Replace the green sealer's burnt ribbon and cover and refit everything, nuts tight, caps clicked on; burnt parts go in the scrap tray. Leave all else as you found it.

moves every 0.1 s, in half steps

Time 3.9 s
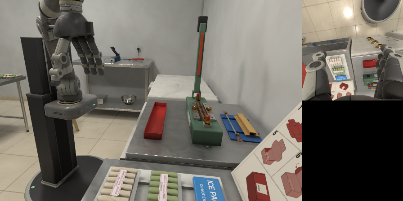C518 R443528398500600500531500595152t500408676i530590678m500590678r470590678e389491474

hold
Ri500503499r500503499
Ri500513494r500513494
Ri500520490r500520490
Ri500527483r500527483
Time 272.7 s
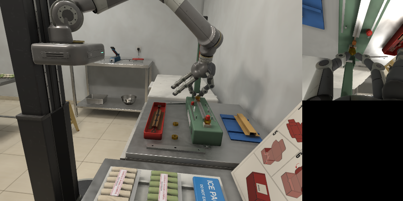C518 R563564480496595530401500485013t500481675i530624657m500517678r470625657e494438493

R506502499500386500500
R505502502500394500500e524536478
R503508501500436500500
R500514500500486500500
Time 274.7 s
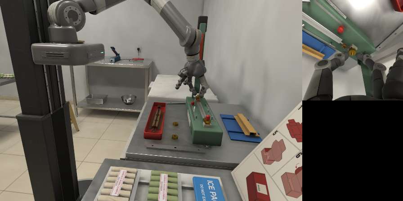C518 R563564480526595517445500583021t500477676i530624657m500521678r470625657e481437513

R501500497500442500500t500505498i500497502m500492497r500497503
R503500494500414500500t500502499i500500501m500497499r500499500
R506500494500398500500t500506498i500497503m500493498r500497503
R507498496501388502500t500509497i500494505m500489496r500494505
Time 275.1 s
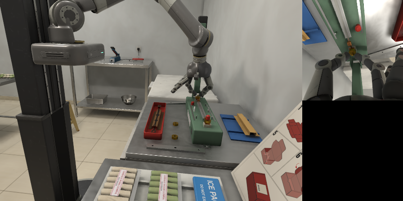C518 R563564480513595528408501540012t500480675i530623658m500515676r470621660e489435500

R506498499501386502500t500510497i500492506m500486495r500493506
R506500499500386500500t500498501i500504497m500504502r500504496
R506502499500384500500t500495503m500510505r500507494
R505502502501392502500t500493504m500511505
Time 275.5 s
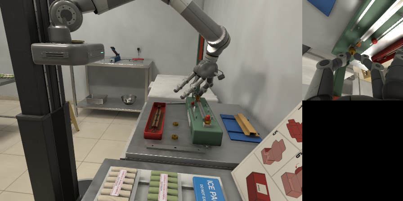C518 R564564480483595525417500445009t500482675i530624658m500515678r470623658e497441488

R504508503501434502500t500497502m500505502
R500514500500488500500m500501500
R495512498500548500500m500499499e491494514
R494504497500594500500e480476527
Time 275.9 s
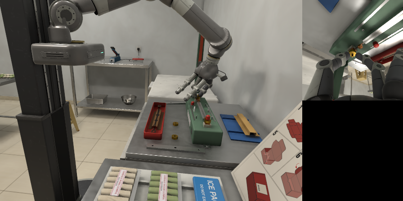C518 R564566480482595525418500442015t500480676i530623658m500518678r470625657e499444487

R492504498500614500500
R493504499500620500500m500498500
R494504501500620500500t500501499
R494504501498616501500
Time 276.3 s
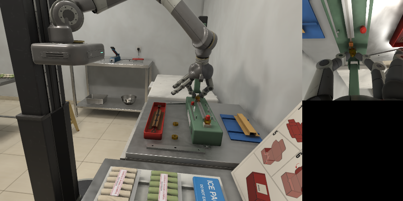C518 R563566480511595529407500536014t500480676i530623658m500518678r470625657e492437496

R495504503498608501500
R495504503497600499500
R496500502499576498500t500497500m500502499
R498492501500536500500t500496500m500503499e476504536
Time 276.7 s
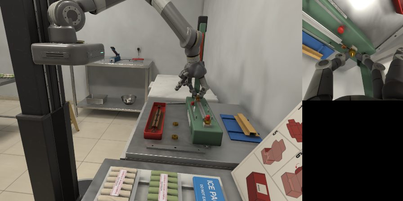C518 R563565481526595517446500584016t500479676i530623658m500518678r470625657e483437511

R501488497500488500500t500501500m500499500
R502492495500442500500t500504499i500501499m500494499r500499501
R503498494500414500500t500507498i500498502m500489497r500496503
R504500495500398500500t500501500i500501499m500498500r500499500
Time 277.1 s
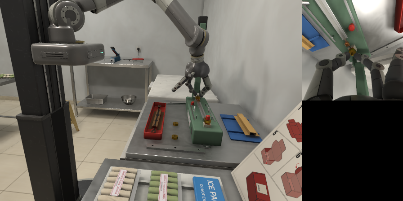C518 R563564480515595527413500549008t500482675i530622659m500513677r470622659e487435504

R505500497500390500500t500503499i500499500m500496499r500499501
R507500496500386500500t500499501i500503497m500504502r500503497
R508500498501384502500i500505496
R506500499501386502500i500505496
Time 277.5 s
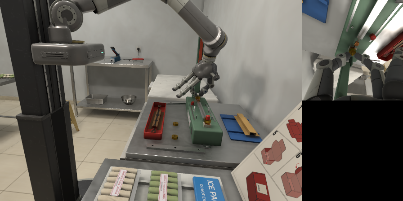C518 R564564480489595528407500464011t500481675i530623658m500516678r470621660e496439490

R504502503500394500500i500503497m500502500
R501508502500434500500r500503497
R500512500500486500500i500501499r500503497
R496514497500548500500i500504497r500503497
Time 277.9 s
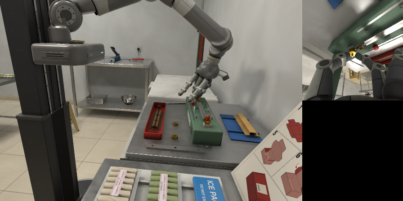C518 R564566480480595523424500435013t500481675i530622659m500518678r470618662e499444486

R494512497500594500500r500506495e482480526
R492512498500614500500i500502498m500499500
R493510499500620500500t500500501r500505496
R491510500500620500500r500503497
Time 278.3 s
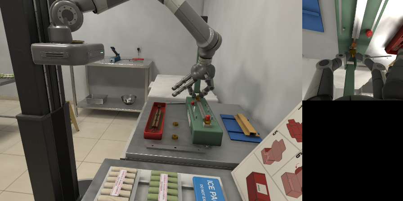C518 R563566480505595531401500515014t500481676i530625656m500518678r470623658e494438493

R492510502500616500500
R494510501498608501500
R495510503498600501500m500497500e456512583
R494502501498576501500t500497500m500501500
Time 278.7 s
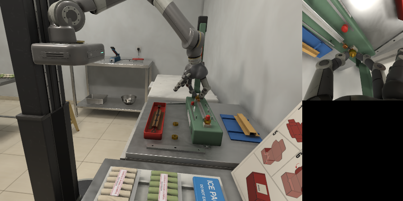C518 R563567480525595519439500579018t500478677i530625656m500520679r470625657e485437508

R496488500500536500500t500497499
R498484496500490500500t500503499m500496500
R501490493500444500500t500507498i500498501m500493498r500499501
R503498494500414500500t500509497i500494505m500490496r500494505
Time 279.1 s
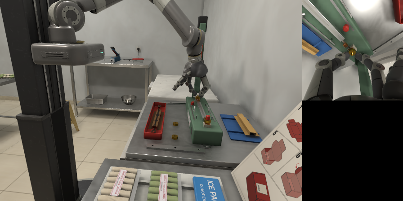C518 R563564480521595523424501565011t500480676i530623658m500515677r470624657e484435507

R507498496500398500500t500502500i500501500m500501500r500500501
R506500499501388502500r500502499
R505500497501386502500
R505500497500386500500
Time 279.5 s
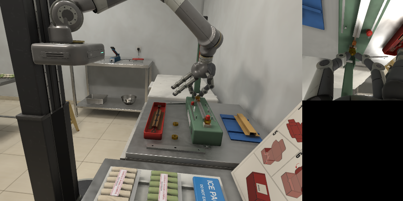C518 R563564480496595530401500486012t500481676i530624657m500517678r470624657e494437492

R506500499500384500500
R505502502500392500500r500501499
R503508501501434502500
R500514500501488502500
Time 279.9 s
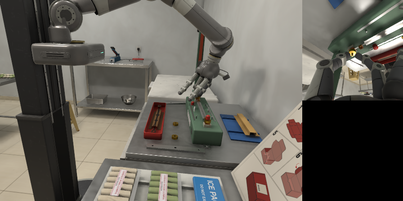C518 R564565480478595522428500431013t500481676i530625657m500517678r470623658e499444485

R496514500500548500500
R492512498499594498500e481478528
R492512498500616500500t500499500m500499500
R492510498500620500500m500498500
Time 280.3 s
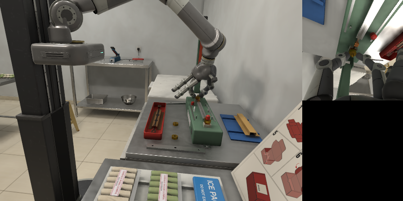C518 R563566481498595532400500492017t500479676i530625657m500520679r470623658e496440490

R494508497498618501500
R493506495498610501500m500496499
R495502498498570501500t500504499m500495499
R497500499498526501500t500505499m500494499
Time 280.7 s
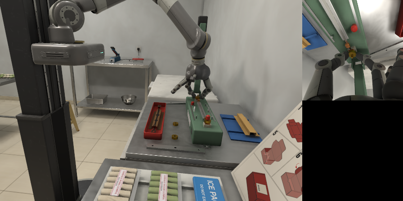C518 R563567481516595526415500552020t500477677i530625657m500520679r470623658e489436501

hold
Rt500507498m500493498
R495500496499502498500t500507498
R497502495t500508498m500492497
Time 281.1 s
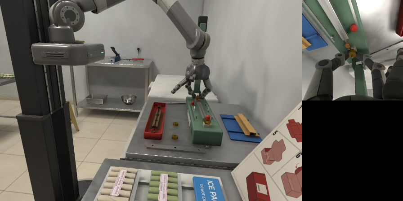C518 R563567480517595526415500553019t500477677i530625657m500520679r470623658e489436501

Rt500509498m500491497
Rt500509497
R495502496500508500500t500510497m500490497
R495502498501542502500m500490496
R493502499499576503500t500511496m500489496
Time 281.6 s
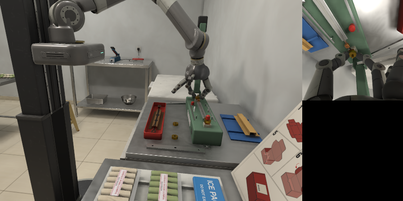C518 R563567480518595525418500558019t500478677i530625657m500520679r470623658e487436503

R493492499501570502500t500506496m500494496
R492476498504536503500t500505496
R495472496504510503500m500496497
Rt500500499m500502500
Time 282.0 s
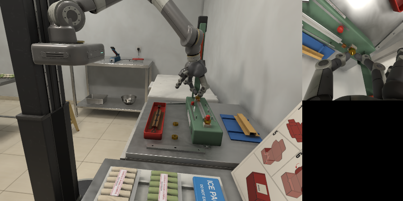C518 R563563480525595519446497584009t500482674i530625657m500515675r470623658e482434509

R501498502501500502500t500495502m500506503
hold
Rt500496502m500504502
R500498496
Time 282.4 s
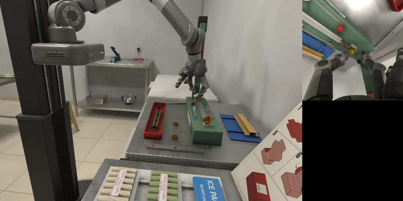C518 R563563480524595519446496584019t500478675i530625657m500520678r470623658e482434509

Rm500501500
Rt500499500
hold
R497490495500484500500t500497500m500502500
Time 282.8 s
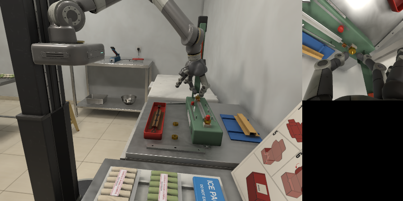C518 R563563480524595520445496583021t500477676i530625657m500521678r470623658e483434509

R495470487498456501500
R493466479497430504500m500502500
R490480473497412504500
R489496472497402504500
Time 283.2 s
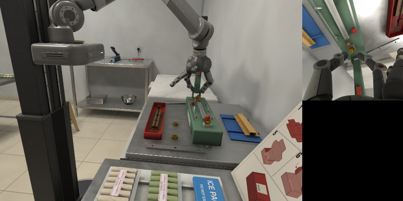C518 R560558475509596527409497540026t500474676i530625657m500523678r470623658e486430498

R488500473496398505500
R488500473495398503500
R489500474496400500500
R487500475496400500500
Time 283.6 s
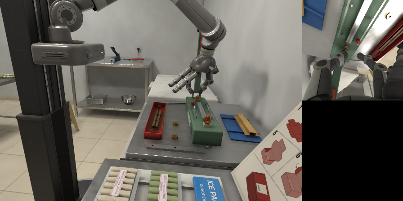C518 R558558470490597523404496473026t500474676i530625657m500524678r470623658e492432487

R487500475496400500500
R488510477495408498500
R488526482496422497500
R491530487497446499500
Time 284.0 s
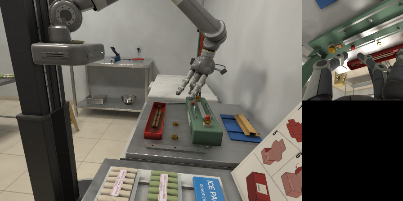C518 R554561464480598507448495415026t500474676i530625657m500524678r470623658e494433484

R497516495499476498500
hold
hold
hold
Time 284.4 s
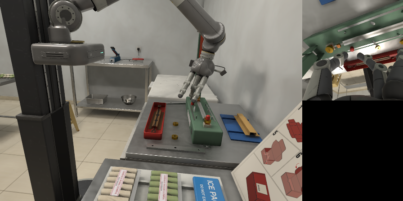C518 R554562464480598506453495412026t500474676i530625657m500524678r470623658e494433484

R500500500
hold
hold
R500520500
R500538500
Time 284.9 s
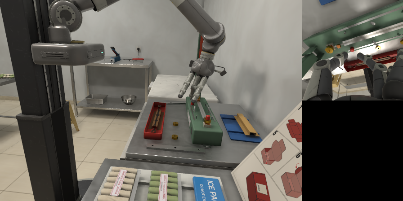C518 R554564464480598506453495412026t500474676i530625657m500524678r470623658e495434484

R497538499
R497524499t500504500m500495500
R498512501500500500500t500505500
R500506500t500505500m500494500
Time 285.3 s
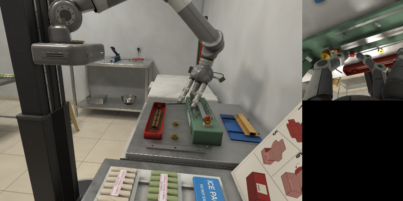C518 R554570464480598506453495412020t500477676i530625657m500520678r470623658e497438484

Rt500505500m500494500
Rt500505500m500494500
Rt500505500m500494500
Rt500501499i500500501m500496498
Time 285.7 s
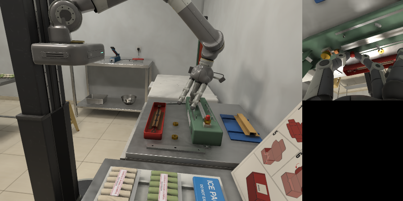C518 R554570464480598506453495412011t500481676i530625657m500516679r470623658e497438484

R500500500t500504498i500496504m500491496r500499501
R500496500t500508496i500493506m500486493r500495504
R500488500t500509497i500491508m500486494r500491507
R500478500t500509497i500492506m500486494r500492506
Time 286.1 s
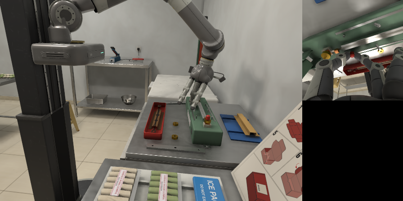C518 R554569464480598506453495412010t500481675i530619662m500514678r470618663e497437484

R500470500t500509497i500492506r500492506
R502450504500502500500i500492506r500492505
R507434512498508501500i500492505r500492505
R524446541498524501500r500492505
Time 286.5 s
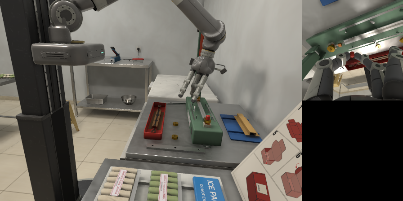C518 R555558465480598506450495413009t500481675i530609670m500514678r470608670e493431484

R541476569501538502500r500492505
R544510569501538502500i500495503r500493504
R535528552500530500500i500493503
R517526527502516499500
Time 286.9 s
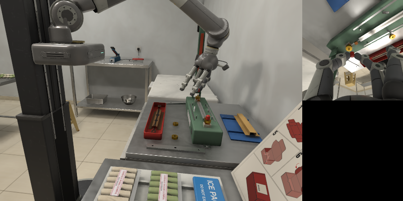C518 R562557478481598510431494428009t500481675i530603672m500514678r470600674e495437490

R505518509i500496502r500498501
R500512500i500496502
R500508500
hold
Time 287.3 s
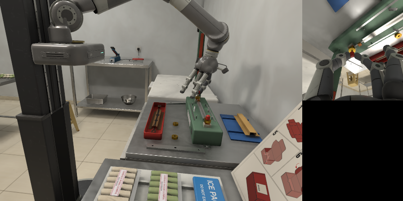C518 R564561480482598512428495431009t500481675i530597675m500514678r470598675e496440490

hold
hold
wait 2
R499500498
R497502499
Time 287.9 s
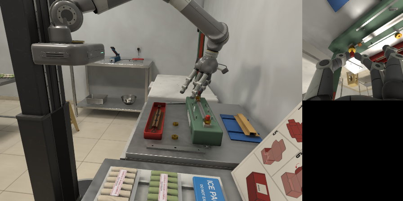C518 R564561480482598512428495431009t500481675i530595676m500514678r470598675e496439490

R497502499
R500504500
R500504500
R500506500
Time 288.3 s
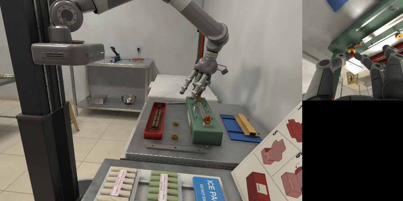C518 R564562480482598512428495431009t500481675i530595676m500514678r470598675e496440490

R500506500
R500506500
hold
hold
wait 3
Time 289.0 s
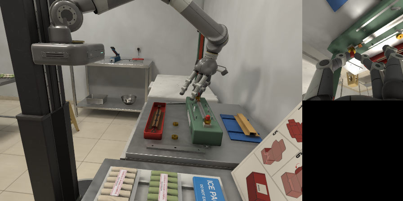C518 R564563480482598512428495431009t500481675i530595676m500514678r470598675e496440490

R501502497t500518492i500504498m500473487r500502499
R502504499t500529485i500505498m500457474r500502498
R500508500t500535480i500502499m500450465r500501499
R499512498i500498501r500498500
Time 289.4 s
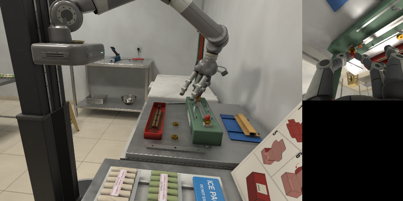C518 R564564480482598512428495431007t500483674i530599675m500514677r470599674e496441490

R499514498m500450465r500497501
R499518498i500497501m500450464r500497501
R499522498r500498501
R499526498
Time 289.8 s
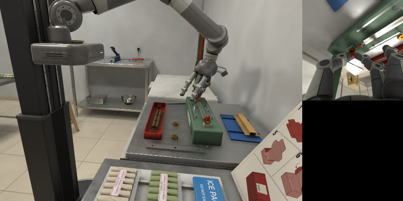C518 R564565480482598512428496431007t500484674i530595676m500514677r470596675e497442490

R499526498
hold
hold
R498514496
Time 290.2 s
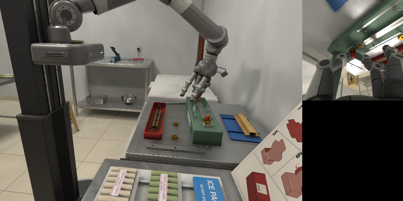C518 R564565480482598512428495431007t500485673i530595676m500515677r470595676e497442490

R498506496
R498498496
R500492496
hold
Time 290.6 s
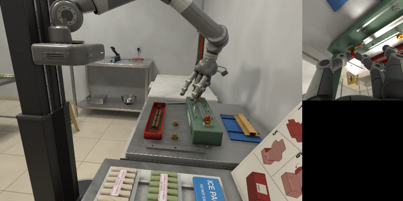C518 R564564480482598512428495431007t500484674i530595676m500514677r470595676e496441490

hold
hold
R501502497
R499504498t500525487m500459475
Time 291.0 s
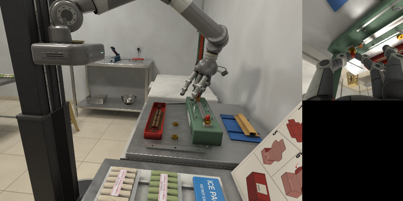C518 R564564480482598512428495431007t500484674i530595676m500514678r470595676e496441490

Rt500509497m500484494
Rt500499500m500501500
Rt500498500m500502500
R501504497t500498499m500502499
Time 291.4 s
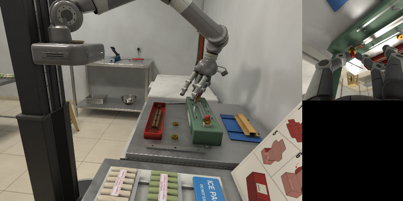C518 R564564480482598512428495431012t500481674i530595676m500517678r470595676e496441490

Rm500501500
R499500498
hold
hold
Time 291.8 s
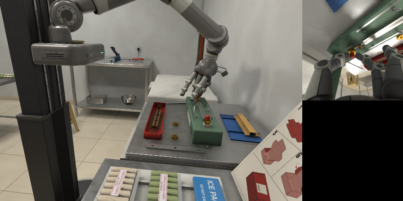C518 R564564480482598512428495431015t500480674i530595676m500518678r470595676e497441490

hold
hold
R500490500t500501500
R500480500
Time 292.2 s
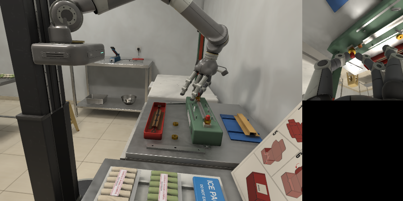C518 R564564480482598512428495431014t500480674i530595676m500518678r470595676e496441490

R500476500i500502499m500501500r500502499
R498476501i500505497m500502500r500505498
Rt500500501
R500496500i500511494r500511494
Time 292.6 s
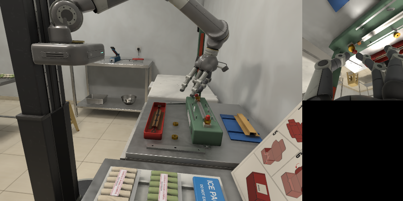C518 R564559480482598512428495431016t500481674i530600673m500519678r470600674e495438490

Rt500498502i500517490m500501500r500516490
Rt500500502i500523484m500496500r500523484
Rt500502501m500495500
Rt500504501m500495500
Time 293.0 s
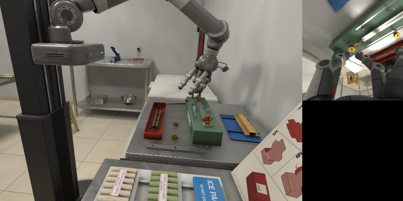C518 R564559480482598512428495431012t500481676i530622658m500516678r470623659e495438490

Rt500505500m500495500
Rt500505500m500495500
Rt500505500i500501500m500495500
Rt500505500m500494500
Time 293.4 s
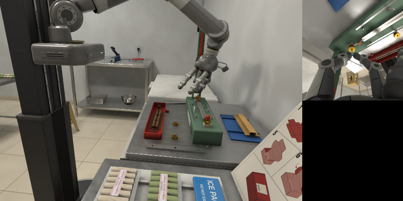C518 R564559480482598512428495431001t500486676i530625656m500510678r470624657e495438490

Rt500505500
Rt500504498i500498501m500494497
R500506500t500516493i500496503m500476488r500495504e500508509
R500514500t500512495i500493506m500482492r500493506e502512508
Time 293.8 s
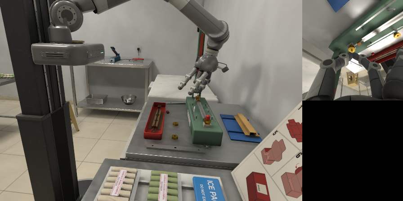C518 R564560480482598512428495431000t500489675i530623658m500507678r470623658e495439490

R500518500t500505498i500492506m500492497r500492506
R501518497t500501499i500492506m500496498r500492506
R499518498i500492506m500497498r500492506
R498518501t500503499i500494504m500495498r500493505
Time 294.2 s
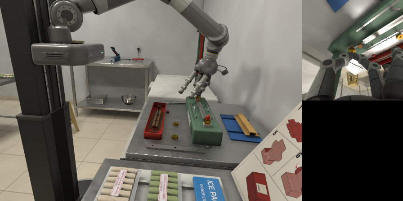C518 R564563480482598512428495431000t500490675i530612666m500506677r470612667e496441491

R498524501t500503499i500498501r500499501
R499528498i500503498r500503498
R497530499i500506496m500493498r500505496
R497526499t500504500r500505496
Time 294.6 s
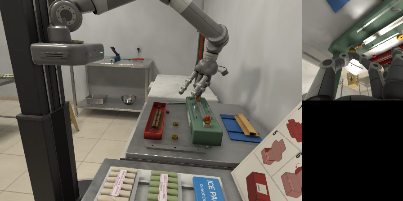C518 R564564480483598512428496431000t500490674i530615665m500508677r470614665e497442490

R496510500
R496492500i500502498r500503498
R496482500
R497476499t500503499i500502499m500496499
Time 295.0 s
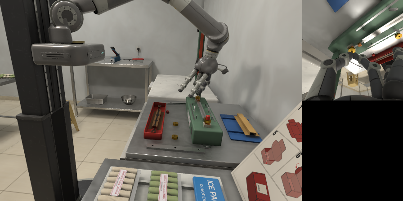C518 R564561480482598512428495431000t500490676i530617663m500507678r470618663e496440491

R500482500t500500499i500504497m500499500r500503497
Rt500495500i500505496m500505500r500505496
Rt500488500i500505496m500513500r500505496
Rt500489500i500504497r500504497
